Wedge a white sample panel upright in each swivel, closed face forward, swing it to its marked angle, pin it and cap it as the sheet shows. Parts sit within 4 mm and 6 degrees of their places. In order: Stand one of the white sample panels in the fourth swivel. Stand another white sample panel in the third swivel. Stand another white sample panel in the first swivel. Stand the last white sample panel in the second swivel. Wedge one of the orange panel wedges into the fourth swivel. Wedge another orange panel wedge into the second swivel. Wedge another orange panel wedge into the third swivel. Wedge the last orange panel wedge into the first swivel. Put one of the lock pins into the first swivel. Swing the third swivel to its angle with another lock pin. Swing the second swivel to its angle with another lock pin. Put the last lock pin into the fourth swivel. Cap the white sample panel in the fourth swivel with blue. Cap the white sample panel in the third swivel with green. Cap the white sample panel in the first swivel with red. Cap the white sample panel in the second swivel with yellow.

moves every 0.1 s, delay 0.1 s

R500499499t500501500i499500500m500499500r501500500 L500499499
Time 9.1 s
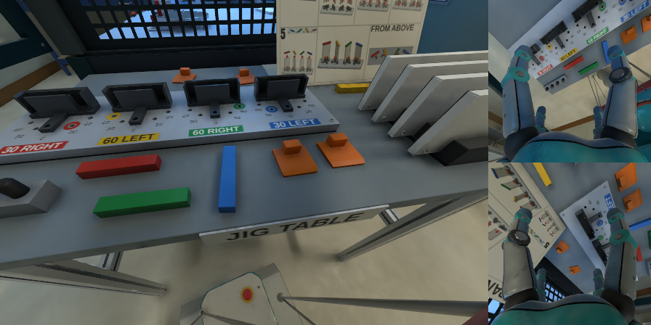C549 R531492357499600500406499465126t500427623i572500623m500572623r428500623e588468324 L450471315499600500594500535126t500573623i573500623m500427623r427500623e400437267 E479549

R505500499499501502500t500509500i491500500m500491500r509500500
R512502498496502504500t500512500i488500500m500488500r512500500e514499495
R523505496492503507500t500511499i489500499m500489499r511500499 L501498499
R535509494489505511500t500508499i490500499m500490499r510500499
R545512492487507514500t500506500i489500500m500489500r511500500
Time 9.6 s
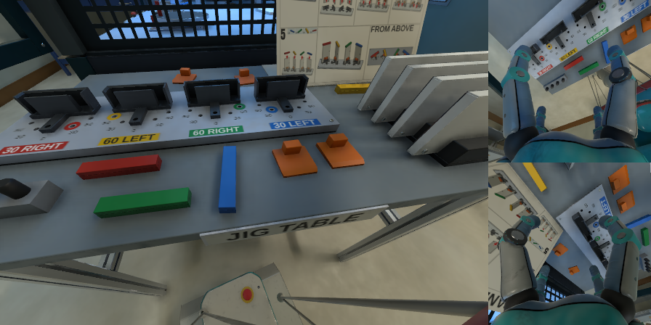C549 R540495355489599490405486471103t500441623i558500623m500558623r442500623e599470320 L450471315499600500594500535126t500573623i573500623m500427623r427500623e400438267 E479549

R550513490485508515500t500505500i488500500m500488500r512500500
R552512488485508514500t500505500i488500500m500488500r512500500
R552511487486509513500t500506500i488500500m500488500r512500500
R552511486487509512500t500508500i488500500m500488500r512500500
R551511485488508511500t500509500i488500500m500488500r512500500
